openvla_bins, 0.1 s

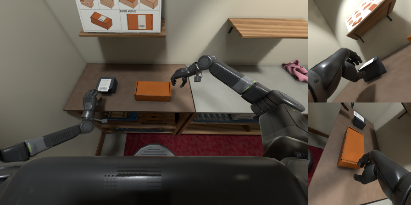R 156 -117 680, 0 52 86, -92 -32 20, 30, tips 16 24 125, 21 69 125, 4 69 126, -13 70 122, -28 72 110. L -361 -46 683, 0 -46 89, 0 89 46, 30, tips 15 -24 124, 21 -69 126, 4 -69 126, -12 -70 122, -28 -72 109. Base. Head 0 58. Camera 1410, 0 -52 -86

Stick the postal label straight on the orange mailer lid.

128 128 128 128 128 128 79 128 128 128 128 128 128 128 128 128 128 128 128 128 128 128 128 121 136 128 128 128 76 128 128 128 128 129 128 128 129 128 128 129 128 128 129 128 128 128 128 128 128
